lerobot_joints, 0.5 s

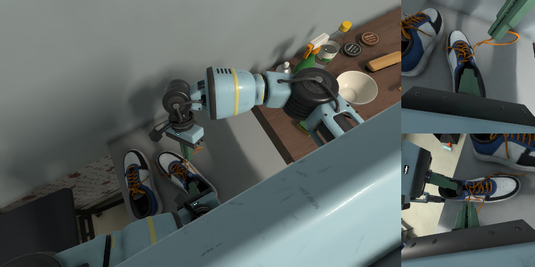R joints 108 21 -85 79 -64 89 -52, 479 -32 161, -41 32 -85, 88 39 -28, 3. L joints 130 7 -122 134 -137 81 131, 398 16 114, 68 -12 -73, -15 -99 2, 0. Torso joints 439. Base. Camera 307 -37 744, 33 -11 -94, -59 -80 -11
{"right_j1.pos": 107.8, "right_j2.pos": 20.7, "right_j3.pos": -84.6, "right_j4.pos": 78.6, "right_j5.pos": -64.2, "right_j6.pos": 89.3, "right_j7.pos": -51.7, "right_grip.pos": 3, "left_j1.pos": 129.7, "left_j2.pos": 7.3, "left_j3.pos": -121.6, "left_j4.pos": 133.8, "left_j5.pos": -137.4, "left_j6.pos": 81.3, "left_j7.pos": 131.0, "left_grip.pos": 0, "t1.pos": 438.6, "forward.pos": 0.0, "left.pos": 0.0, "turn_left.pos": 0.0}

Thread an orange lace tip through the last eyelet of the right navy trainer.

{"right_j1.pos": 107.0, "right_j2.pos": 21.0, "right_j3.pos": -86.3, "right_j4.pos": 80.0, "right_j5.pos": -64.6, "right_j6.pos": 87.0, "right_j7.pos": -51.7, "right_grip.pos": 5, "left_j1.pos": 129.7, "left_j2.pos": 7.3, "left_j3.pos": -121.6, "left_j4.pos": 133.8, "left_j5.pos": -137.4, "left_j6.pos": 81.3, "left_j7.pos": 131.0, "left_grip.pos": 0, "t1.pos": 438.7, "forward.pos": 0.0, "left.pos": -0.1, "turn_left.pos": 0.0}
